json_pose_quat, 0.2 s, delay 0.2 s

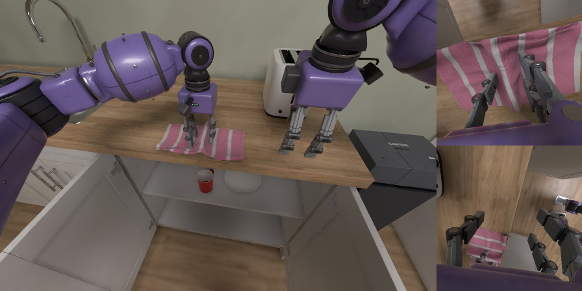R 541 -110 1039, 18 0 -98, -98 0 -18, 95. L 615 138 932, 0 0 -100, -2 100 0, 48. Camera 205 14 1284, 72 12 -68, 17 -99 0
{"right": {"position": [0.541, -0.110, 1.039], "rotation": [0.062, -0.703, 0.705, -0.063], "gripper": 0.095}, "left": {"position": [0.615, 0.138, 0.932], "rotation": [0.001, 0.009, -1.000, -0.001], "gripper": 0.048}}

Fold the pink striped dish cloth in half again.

{"right": {"position": [0.542, -0.110, 1.038]}, "left": {"position": [0.615, 0.138, 0.930], "rotation": [0.000, 0.008, -1.000, 0.000], "gripper": 0.033}}
